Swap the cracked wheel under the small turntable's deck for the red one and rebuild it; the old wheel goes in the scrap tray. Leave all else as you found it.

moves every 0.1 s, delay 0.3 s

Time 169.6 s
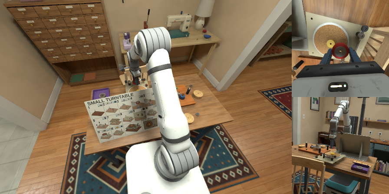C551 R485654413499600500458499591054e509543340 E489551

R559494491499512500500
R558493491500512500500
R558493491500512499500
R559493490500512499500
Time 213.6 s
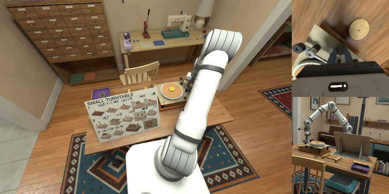C551 R592664403500600500569500427024e562545339 E489551

R500501500501562500500
R500501500501563500500
R500501500501563500500
R500501500501558500500
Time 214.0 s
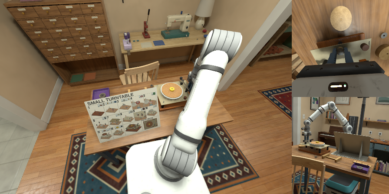C551 R592664403500600499486499401024e562545339 E489551

R500501500501537500500
hold
R500501500501503500500
hold
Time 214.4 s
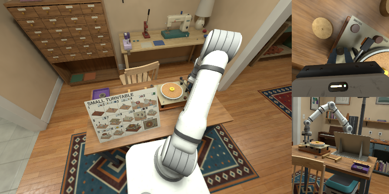C551 R592664403500600499424499436024e562546339 E489551

hold
R500501500501499500511
hold
hold
hold
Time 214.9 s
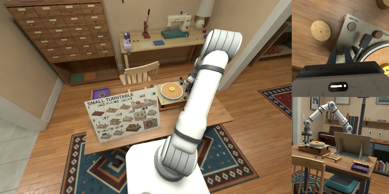C551 R592664403500600499420499440024e562546339 E489551

R500501500500496500500
R500501500500477500500
R500501500500455499500
R500501500500443499500
